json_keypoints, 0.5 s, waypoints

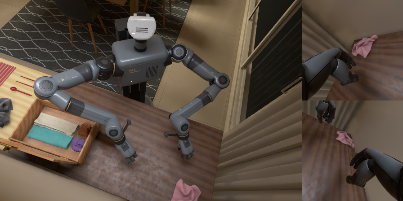R 504 -192 994, 1 0 -100, 94 33 0, 34, tips 16 22 123, 26 72 124, 6 72 124, -15 72 121. L 588 99 966, 2 1 -100, -99 -17 -3, 27, tips 17 -25 124, 25 -69 125, 6 -69 125, -15 -69 121. Base. Camera 721 -223 2074, -41 21 -89, 31 95 8
{"right": {"points": [502.8, -191.3, 1114.4, 478.3, -200.6, 994.2, 528.9, -182.8, 994.5], "thumb": [16.5, 21.6, 123.4], "index": [25.8, 71.9, 124.4], "middle": [5.6, 71.6, 124.4], "ring": [-14.8, 71.9, 121.3]}, "left": {"points": [584.7, 98.3, 1086.1, 564.3, 95.3, 965.5, 611.1, 103.3, 966.7], "thumb": [17.0, -24.8, 123.6], "index": [25.5, -68.5, 124.7], "middle": [5.6, -69.0, 124.5], "ring": [-14.5, -68.8, 121.3]}, "base": [0.0, 0.0, 0.000]}

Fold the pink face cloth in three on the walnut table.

{"right": {"points": [503.0, -191.4, 1114.2, 478.5, -200.6, 994.1, 528.9, -182.9, 994.4], "thumb": [16.6, 21.4, 123.4], "index": [26.2, 72.0, 124.4], "middle": [5.6, 71.7, 124.4], "ring": [-15.3, 72.0, 121.3]}, "left": {"points": [720.4, 51.9, 975.0, 712.9, 49.8, 853.0, 758.0, 63.5, 859.2], "index": [25.6, -68.3, 124.8], "middle": [5.6, -69.5, 124.5], "ring": [-14.7, -68.6, 121.4]}, "base": [0.0, 0.0, 0.001]}
